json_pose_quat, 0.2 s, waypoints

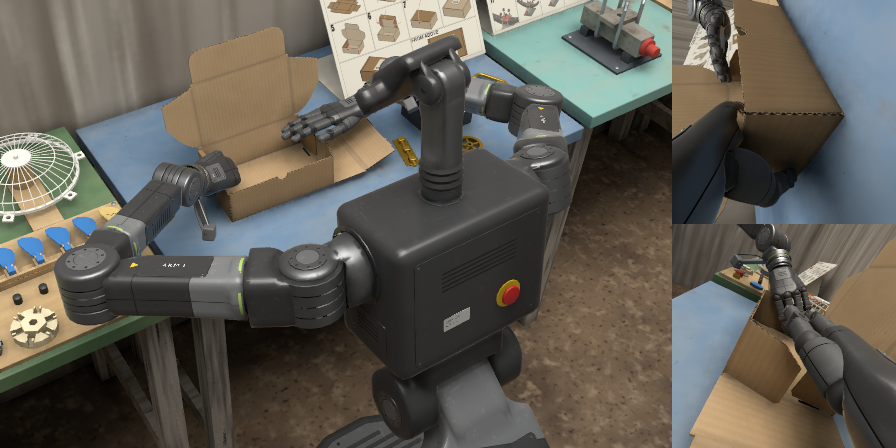R 527 -110 34, -13 50 -86, 15 86 48, 29, tips 55 104 74, 27 143 97, 4 154 102, -17 145 97, -40 120 89. L 566 132 22, 63 -9 -77, 1 99 -11, 4, tips 13 -39 123, 21 -57 123, 4 -59 124, -12 -60 122, -27 -63 109. Base. Camera -655 684 1211, 59 -41 -69, -55 -84 3
{"right": {"position": [0.527, -0.110, 0.034], "rotation": [0.084, -0.056, -0.962, -0.255], "gripper": 0.029, "thumb": [0.055, 0.104, 0.074], "index": [0.027, 0.143, 0.097], "middle": [0.004, 0.154, 0.102], "ring": [-0.017, 0.145, 0.097], "little": [-0.040, 0.120, 0.089]}, "left": {"position": [0.566, 0.132, 0.022], "rotation": [0.332, -0.013, 0.942, -0.053], "gripper": 0.004, "thumb": [0.013, -0.039, 0.123], "index": [0.021, -0.057, 0.123], "middle": [0.004, -0.059, 0.124], "ring": [-0.012, -0.060, 0.122], "little": [-0.027, -0.063, 0.109]}, "base": [0.000, 0.000, 0.000]}

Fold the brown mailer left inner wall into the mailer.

{"right": {"position": [0.527, -0.111, 0.020], "rotation": [0.083, -0.056, -0.962, -0.253], "gripper": 0.030, "thumb": [0.056, 0.104, 0.074], "index": [0.027, 0.142, 0.097], "little": [-0.040, 0.123, 0.085]}, "left": {"position": [0.566, 0.132, 0.011], "rotation": [0.341, -0.011, 0.938, -0.054], "gripper": 0.000, "thumb": [0.019, -0.068, 0.109], "index": [0.020, -0.048, 0.120], "middle": [0.005, -0.051, 0.121], "ring": [-0.012, -0.057, 0.120], "little": [-0.028, -0.063, 0.109]}}
